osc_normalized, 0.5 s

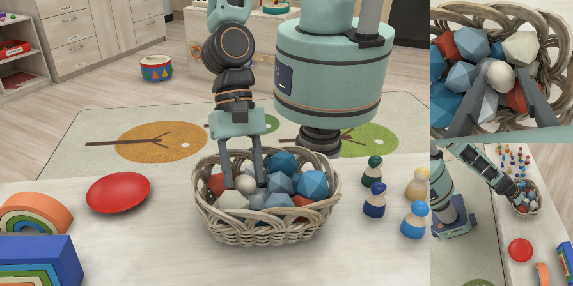R 433 547 74, 2 54 -84, 100 6 5, 43. Camera 558 990 450, -15 -83 -53, -98 20 -4

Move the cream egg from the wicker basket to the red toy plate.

[-0.003, 0.009, -0.012, 0.000, 0.000, 0.000, 0.93]
